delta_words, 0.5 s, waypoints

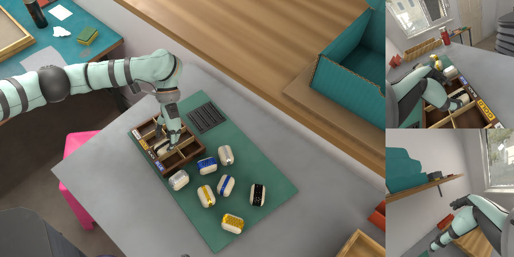R 8 464 90, 38 45 81, 92 -12 -37, 81, tips 13 -10 103, 18 89 104, 3 90 105. L -126 796 495, -36 91 -22, -58 -2 82, 25, tips 13 -13 105, 13 -65 106, 6 -37 62. Base. Camera 863, -5 83 56, 100 6 0

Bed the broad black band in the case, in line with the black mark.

R near 1 tipaway 0 L right 127 up 13 near 79 tipaway 21 ccw 20 tipright 15 open 4t500502500i500497500m500500501 B500500500
